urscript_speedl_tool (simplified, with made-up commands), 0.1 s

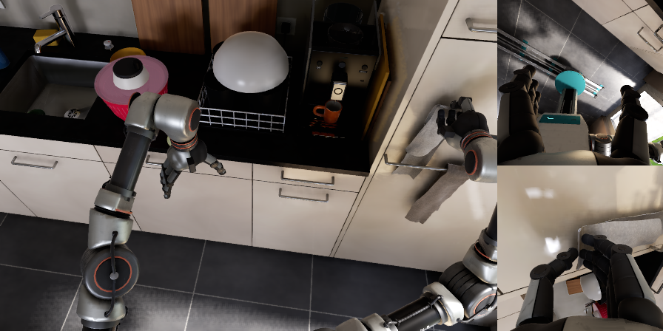R 503 658 634, 14 34 93, -5 94 -34, 0, tips 0 -12 145, 23 11 147, 0 6 142, -23 11 147. L -146 779 516, 0 100 0, 94 0 33, 126, tips 0 76 145, 23 -74 147, 0 -74 147, -23 -74 147. Base. Camera 1917, 0 81 58, 100 1 0

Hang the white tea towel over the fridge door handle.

right: speedl(in_tool([-0.001, 0.137, -0.015, 0.00, 0.00, 0.00]), a=5)
right: rq_move(255)
right: set_thumb([0.000, 0.000, 0.000])
right: set_index([0.000, 0.000, 0.000])
right: set_middle([0.000, 0.000, 0.000])
right: set_ring([0.000, 0.000, 0.000])
left: speedl(in_tool([0.000, 0.000, 0.000, 0.00, 0.00, 0.00]), a=5)
left: rq_move(0)
left: set_thumb([0.000, 0.000, 0.000])
left: set_index([0.000, 0.000, 0.000])
left: set_middle([0.000, 0.000, 0.000])
left: set_ring([0.000, 0.000, 0.000])
set_base([0.000, 0.000, 0.00])
